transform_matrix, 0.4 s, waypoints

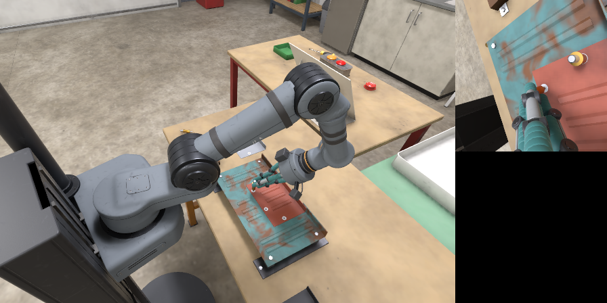R 448 -39 97, -34 56 -75, 94 15 -32, 11. Base. Camera 29 -405 802, 44 55 -71, 78 -62 -1
matrix: 0.066 0.936 -0.344 0.448 0.814 0.149 0.562 -0.039 0.577 -0.318 -0.752 0.097; gripper: 0.011
base: 0.000 0.000 0.000

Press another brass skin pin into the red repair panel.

matrix: 0.069 0.937 -0.342 0.448 0.814 0.146 0.563 -0.039 0.577 -0.317 -0.752 0.094; gripper: 0.000
